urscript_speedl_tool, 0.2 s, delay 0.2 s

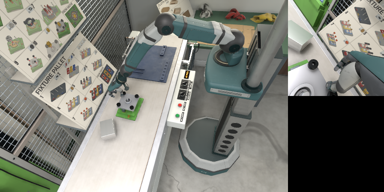R -298 980 761, 5 100 0, -100 5 0, 23, tips 16 21 124, 15 73 125, 7 44 74. Base. Camera 1077, -10 79 60, 99 12 0

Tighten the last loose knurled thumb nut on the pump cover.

speedl(in_tool([-0.085, -0.050, 0.002, 0.00, 0.01, 0.12]), a=5)
rq_move(193)
set_thumb([0.000, 0.000, 0.000])
set_index([0.000, 0.000, 0.000])
set_middle([0.000, 0.000, 0.000])
set_base([0.000, 0.000, 0.00])
